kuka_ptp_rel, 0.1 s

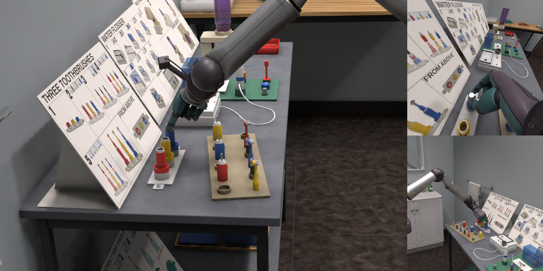R joints 12 61 8 69 109 -51 -24, 715 -218 90, 49 -15 -86, -29 -96 0, 4, tips 16 32 124, 16 58 126, 7 45 63, -10 43 56, -22 42 51. Torso joints 701. Base. Camera 817 1308 718, -11 -91 -40, -99 14 -5

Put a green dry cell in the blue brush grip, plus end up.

GRIP(9.8)
SET_thumb({thumb_x -0.1, thumb_y -2.5, thumb_z 0.0})
SET_index({index_x -0.1, index_y 2.8, index_z 0.1})
